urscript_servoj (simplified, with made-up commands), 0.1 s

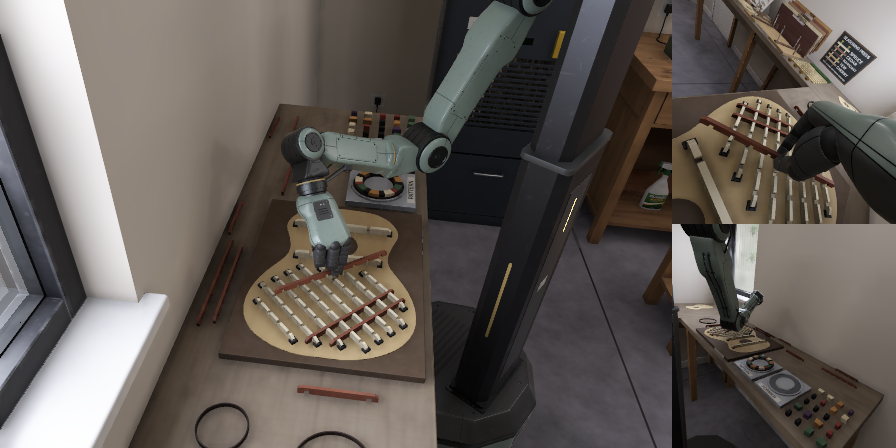R joints -72 24 87 40 -101 -70, 115 546 85, -5 1 -100, -89 44 5, 0, tips 20 46 148, 22 67 150, 8 54 75, -14 51 68. Torso joints 723. Base. Camera -423 1206 865, 50 -61 -61, -75 -66 5
servoj([-1.2567, 0.4212, 1.5154, 0.7040, -1.7715, -1.2144])
rq_move(255)
set_thumb([0.020, 0.046, 0.148])
set_index([0.022, 0.067, 0.150])
set_middle([0.008, 0.054, 0.075])
set_ring([-0.014, 0.051, 0.068])
set_torso([0.723])
set_base([0.000, 0.000, 0.0000])

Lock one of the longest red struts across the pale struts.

servoj([-1.3257, 0.5042, 1.3504, 0.7118, -1.7249, -1.2953])
rq_move(254)
set_thumb([0.020, 0.053, 0.146])
set_index([0.023, 0.060, 0.148])
set_base([0.000, 0.000, 0.0002])
